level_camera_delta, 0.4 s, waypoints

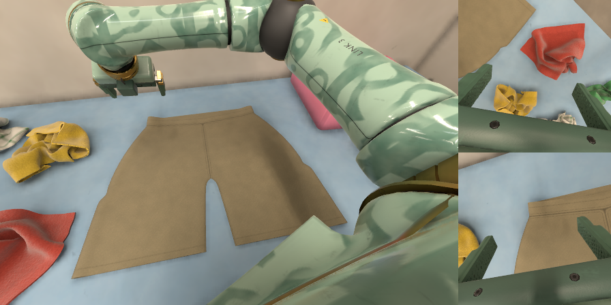R -237 295 431, -19 84 51, 97 9 22, 110. L -400 137 106, 0 100 0, -82 0 -57, 110. Base. Head -35 52. Camera 484, 0 79 61, 100 0 0

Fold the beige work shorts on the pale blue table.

R519512495494504486500 L500500500500500500500 B500500500
